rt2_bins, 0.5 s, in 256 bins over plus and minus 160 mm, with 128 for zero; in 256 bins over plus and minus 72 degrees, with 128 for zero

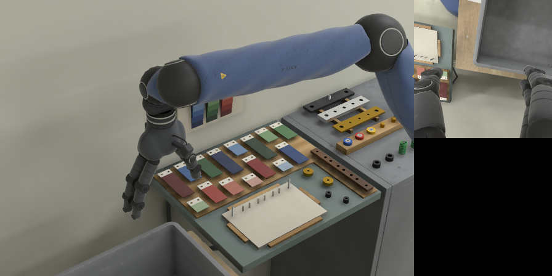R 617 316 263, 0 0 -100, 0 100 0, 152, tips 0 -92 177, 15 90 178, -15 90 178. Base. Camera -318 1038 1225, 61 -55 -57, -67 -74 0

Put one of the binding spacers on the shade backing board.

0 117 79 110 128 128 138 50 128 141 128 128 112 128 128 112 128 128 128 128
